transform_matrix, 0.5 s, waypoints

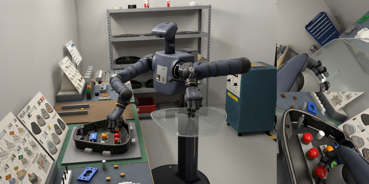R 553 176 53, 0 0 -100, 96 28 0, 23, tips 15 27 124, 24 65 125, 6 65 125, -10 40 63, -21 40 56. L 332 573 233, 9 16 -98, -49 -85 -19, 7, tips 16 -35 124, 24 -58 125, 6 -57 125, -10 -43 56, -22 -42 51. Base. Camera 1133 1552 734, -45 -84 -29, -88 48 -4
right matrix: -0.280 0.960 0.001 0.553 0.960 0.280 -0.002 0.176 -0.003 0.001 -1.000 0.053; gripper: 0.023; thumb: 0.015 0.027 0.124; index: 0.024 0.065 0.125; middle: 0.006 0.065 0.125; ring: -0.010 0.040 0.063; little: -0.021 0.040 0.056
left matrix: 0.866 -0.491 0.094 0.332 -0.500 -0.851 0.162 0.573 0.001 -0.188 -0.982 0.233; gripper: 0.007; thumb: 0.016 -0.035 0.124; index: 0.024 -0.058 0.125; middle: 0.006 -0.057 0.125; ring: -0.010 -0.043 0.056; little: -0.022 -0.042 0.051
base: 0.000 0.000 0.000

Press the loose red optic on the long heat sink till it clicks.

right matrix: -0.279 0.960 0.002 0.554 0.960 0.279 -0.002 0.175 -0.002 0.002 -1.000 0.058; gripper: 0.008; thumb: 0.017 0.050 0.118; index: 0.022 0.053 0.122; middle: 0.006 0.055 0.121; ring: -0.010 0.041 0.059; little: -0.021 0.040 0.053
left matrix: 0.866 -0.491 0.096 0.331 -0.500 -0.850 0.164 0.573 0.001 -0.190 -0.982 0.235; gripper: 0.000; thumb: 0.018 -0.055 0.117; index: 0.021 -0.046 0.120; middle: 0.005 -0.049 0.121; ring: -0.010 -0.043 0.055; little: -0.021 -0.041 0.052
